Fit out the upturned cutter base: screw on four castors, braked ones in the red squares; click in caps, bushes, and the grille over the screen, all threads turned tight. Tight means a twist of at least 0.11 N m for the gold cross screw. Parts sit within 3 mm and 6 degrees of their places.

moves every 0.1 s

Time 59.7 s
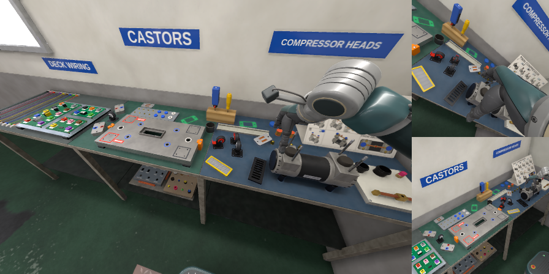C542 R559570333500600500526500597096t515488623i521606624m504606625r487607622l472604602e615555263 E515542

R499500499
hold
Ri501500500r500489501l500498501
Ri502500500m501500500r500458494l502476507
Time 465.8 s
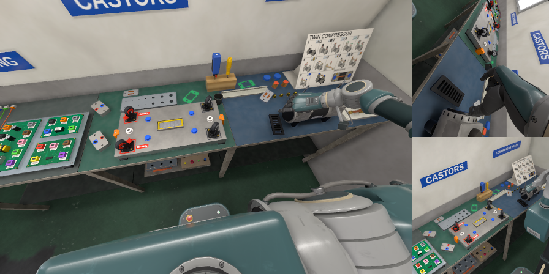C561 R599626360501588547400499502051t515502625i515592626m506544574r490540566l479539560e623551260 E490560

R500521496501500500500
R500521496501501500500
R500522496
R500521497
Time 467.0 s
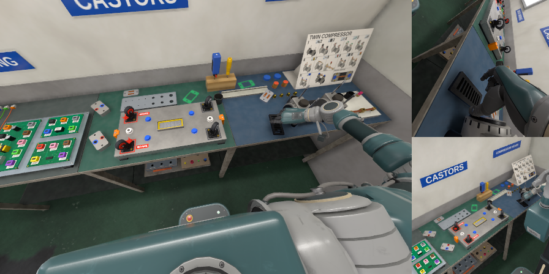C561 R599650361501588547400499503051t515502625i515592626m506544574r490540566l479539560e619574263 E490560

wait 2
R500499496
hold
R500501496
R500504496
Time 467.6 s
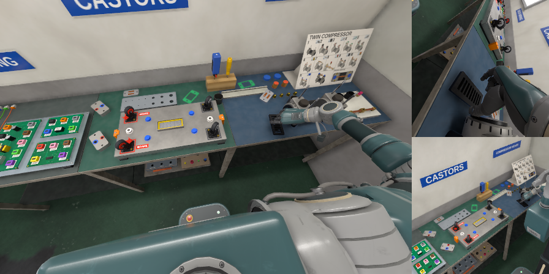C561 R599650361501588547400499503051t515502625i515592625m506544574r490540566l479539560e619574263 E490560

R500508496
R500513496
R500515496
R500514497
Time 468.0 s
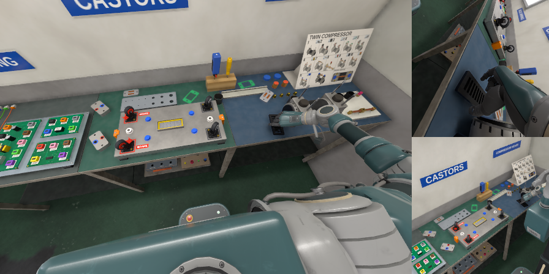C561 R599656361501588547400499503051t515502625i515592626m506544574r490540566l479539560e618578263 E490560

R499511497501500500500
R499507497
R500504496
hold
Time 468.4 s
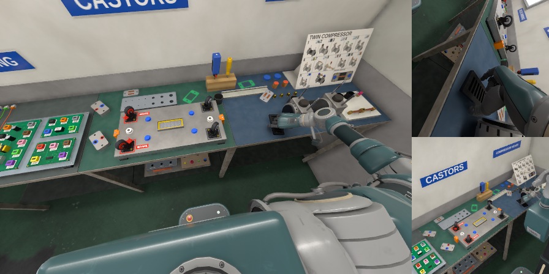C561 R599659361500588548400499503051t515502625i515592626m506544574r490540566l479539560e616581263 E490560

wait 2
Rt500503500i500495500
Rt500509500i500490500
Rt500510500i500489500
Rt500510500i500495500
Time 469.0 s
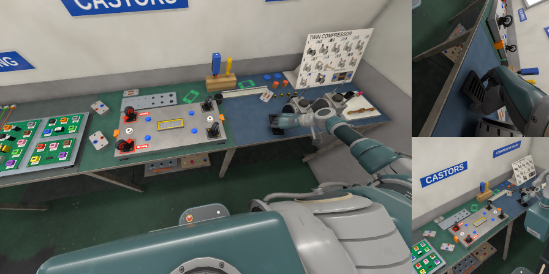C561 R599659361500588548400499503039t515509625i515583626m506544574r490540566l479539560e616581263 E490560

Rt500502500i500495500
Rt500500499i500496500
Rt500504499i500492499m500500498r500500498l500500498
Rt501510499i501489499m500500497r500500497
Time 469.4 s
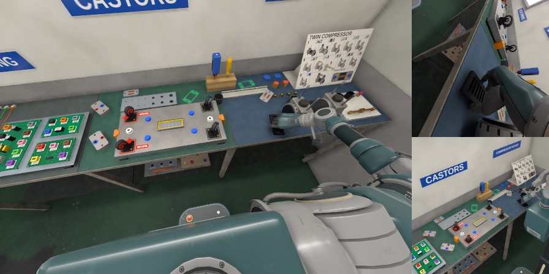C561 R599659361500588548400499503038t515510624i515580625m506544574r490540565l479539559e616581263 E490560

Rt501511500m500500497r500500497l501500497
Rt501514499i501488499m500500497r500500497
Rm500500497r500500497l501501497
Rm500500497r500500497
Rm500500497r500500497l500500498
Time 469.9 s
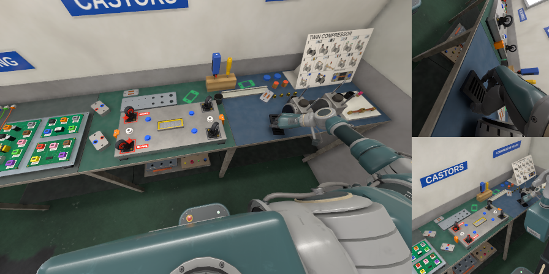C561 R599659361500588548400499503036t515511624i515580625m506544568r490540560l479540554e616581263 E490560

R499498497t500512499m500500497r500501497l500500498
R499497497
R499493496m500500497r500501498l500501498
R497488495
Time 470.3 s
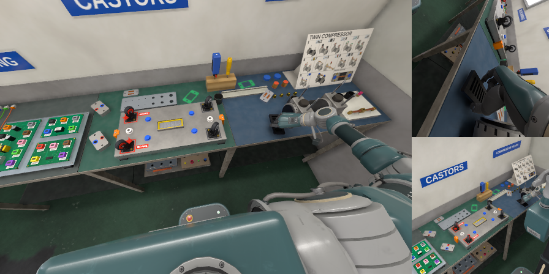C561 R599657361501588548400499503036t515511624i515580625m506544564r490541557l479540552e617580263 E490560

R494482495
R490477493m500501499r499501499l500501499
R488474493
R488475492e503487503
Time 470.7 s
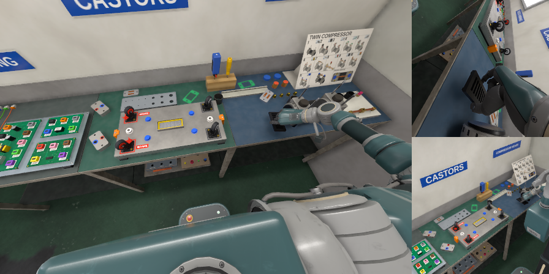C561 R596649360501588548400499503036t515511624i515580625m506545563r490542556l478541551e620572261 E490560

R490479492r500502499
R494485493
R496491494
hold
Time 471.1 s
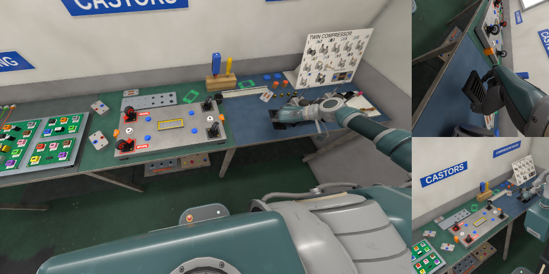C561 R592642359501588548400499503036t515511624i515580625m506545563r490543556l478541551e622565261 E490560

hold
hold
R495497496501502500500
R488495496501504500500
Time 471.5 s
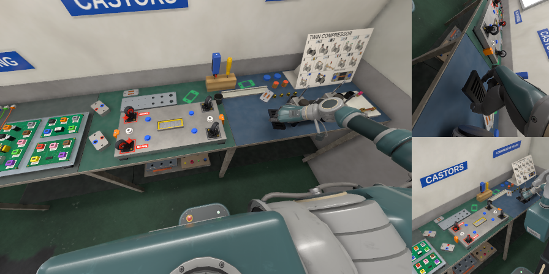C561 R591642359501588548400499505036t515511624i515580625m506545563r490543556l478541551e622564260 E490560

R477491495501507500500
R467488495501509500500
R458485496502511499500
R454484498502512499500
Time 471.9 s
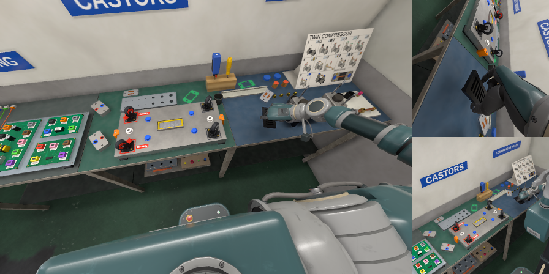C561 R577637358509587548402500518036t515511624i515580625m506545563r490543556l478541551e623559260 E490560

R453483498502513500500
R454484497501513501500
R453485497501513500500
R450485498501513500500
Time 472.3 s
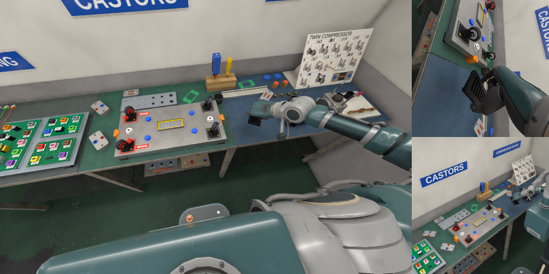C561 R558631358517587547406500534036t515511624i515580625m506545563r490543556l478541551e622562263 E490560

R447483499502515500500
R447483498502515500500
R447484498502515499500
R447487499501515499500
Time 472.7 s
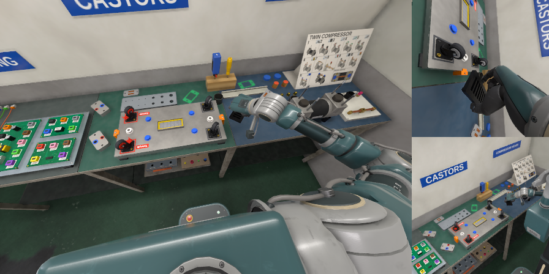C561 R540625358525586545414499551036t515511624i515580625m506545563r490543556l478541551e613583270 E490560

R445491499501515499500
R444495498501515499500
R444498498501515499500
R444500498501514499500
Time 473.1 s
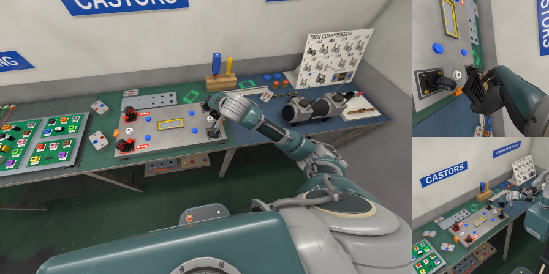C561 R515622357536585538428499570036t515511624i515580625m506545563r490543556l478541551e591603284 E490560

R443501498501514498500
R443501498501514498500e427515531
R443502498501514499500e428509526
R444505498501514499500e430505520
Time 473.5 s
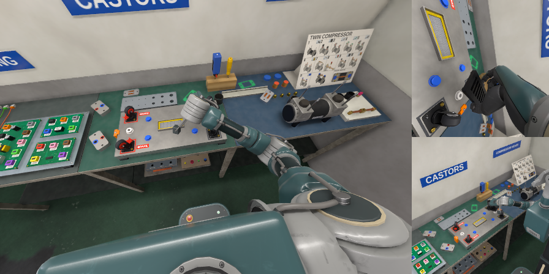C561 R493622357544584531444499583036t515511624i515580625m506545563r490543556l478541551e563611295 E490560

R445509498501514499500e431502514
R446513498501514499500
R447517499501514499500
R448520499501514499500
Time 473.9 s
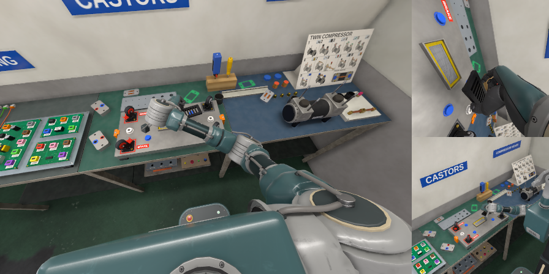C561 R471627356551583522462499592036t515511624i515580625m506545563r490543556l478541551e536612298 E490560

R450521499500513499500t499512499i501487498e441481506
R453521498500512499500e448470512
R461519500501511500500e454467513
R471517499501508500500e462474507
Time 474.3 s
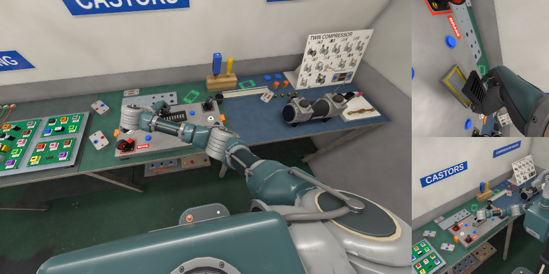C561 R455635356555582514477499597036t514511624i515580625m506545563r490543556l478541551e515603300 E490560

R482513499501505500500e473481503
R492508499e484487503
R498504499500501501500e491491503
R501502499
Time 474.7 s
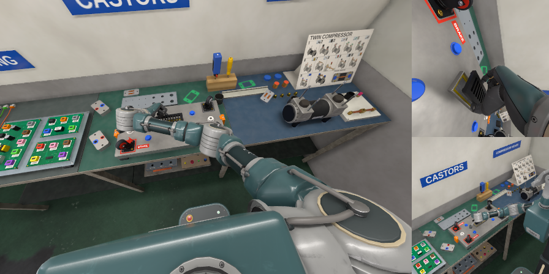C561 R450639356556582512482499598036t514511624i515580625m506545563r490543556l478541551e509599301 E490560

hold
hold
hold
R500502498
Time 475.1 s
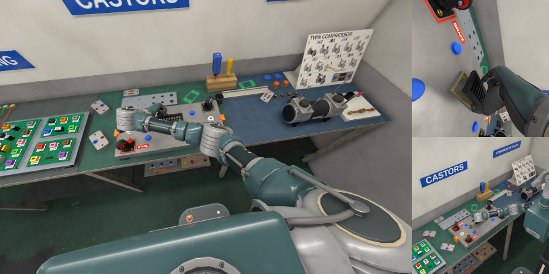C561 R450639356556582512482499598036t514511624i515580625m506545563r490543556l478541551e510599302 E490560

R501504498e495494502
R501506497e495492504
R502508498e496493503
R501509498e495495501
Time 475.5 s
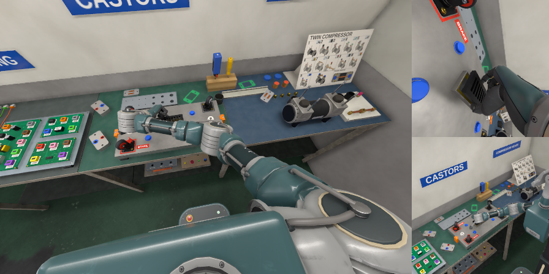C561 R450641356556582512481499598036t514511624i515580625m506545563r490543556l478541551e510598302 E490560

R501510498501501501500t501512499e495495501
R501508498e494494502
R501506499e494494501
R501504499e494493502
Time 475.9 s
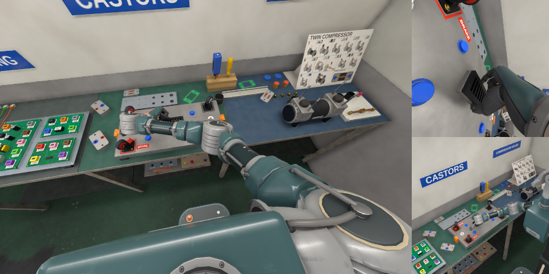C561 R450645356555583512482498598037t514510624i515579625m506545563r490543556l478541551e510597303 E490560

Re494493502
R501502498
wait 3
Rt501506500i500494500
Rt501500500i500500501
Rt500499500i500501500
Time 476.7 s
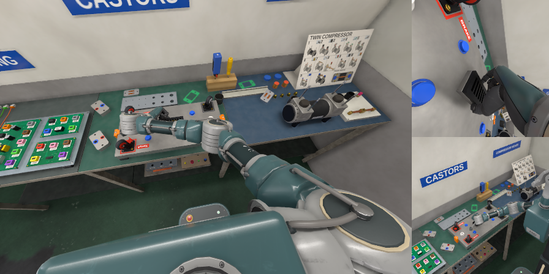C561 R450645356555583512482498598039t513509624i514581626m506545563r490543556l478541551e510596304 E490560

Rt500499500i500501500
Rt500498500i500502499
Rt500497500i500502500
Rt501496500i501506500m500499504r500498504l500500502
Rt501498500m500498507r500499503l500499503
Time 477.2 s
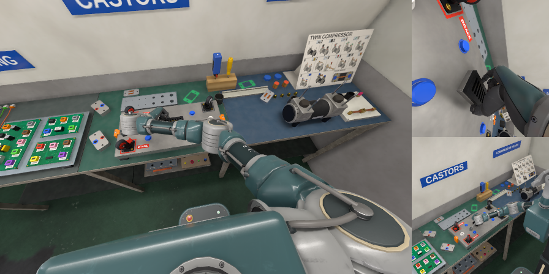C561 R450645356555583512482498598042t513507624i514583625m506545563r490543556l478541551e510596304 E490560

Rt501500500m500498507r500498507l501498506
Rm500500506r500499504
R502498499499500503500m500501504r500500504l500500503e499495503
R503496499498500508500m500501503r500500502l500500502e510493509
